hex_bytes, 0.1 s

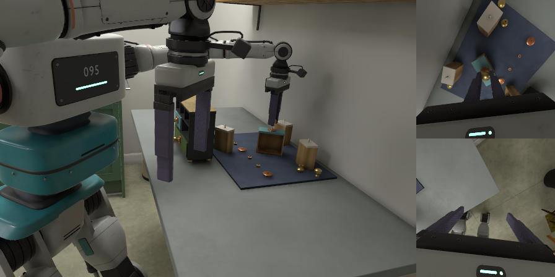R -28 237 517, 0 100 0, -38 0 -92, 128. L 269 359 1158, 0 100 0, -54 0 -84, 24. Base. Camera 497, 2 36 93, 100 -6 0

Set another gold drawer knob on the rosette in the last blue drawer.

800800800800800800000800800808800800800E82800800800
